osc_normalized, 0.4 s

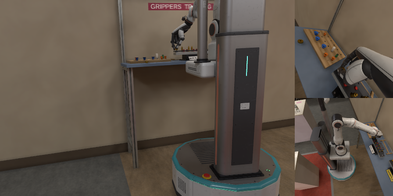R 539 153 957, 3 4 -100, 79 61 4, 0, tips 38 65 168, 28 97 179, 8 57 91, -14 53 84, -30 53 78. Base. Camera -1201 554 934, 97 -8 -21, -9 -100 -5

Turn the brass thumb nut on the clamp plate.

[0.142, -0.005, 0.002, 0.000, 0.000, 0.000, 1.00, 0.003, -0.001, -0.004, 0.000, 0.000, 0.000, 0.000, 0.000, 0.000, 0.000, 0.000, 0.000, 0.000, 0.000, 0.000, 0.003, -0.006, -0.005]
